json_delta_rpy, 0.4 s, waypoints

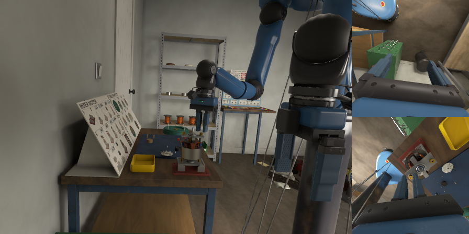R 418 16 172, 0 0 -100, 86 -52 0, 17. L 346 510 201, 0 0 -100, 0 100 0, 94. Base. Camera 589 849 350, -8 -98 -16, -100 7 6

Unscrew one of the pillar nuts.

{"right": {"position": {"x": 0.2, "y": 0.1, "z": -9.8}, "rotation": {"roll": 0.0, "pitch": -0.1, "yaw": 0.2}}, "left": {"position": {"x": -0.4, "y": 0.1, "z": -0.5}}, "base": {"forward": -0.1, "left": 0.1, "turn_left": 0.0}}
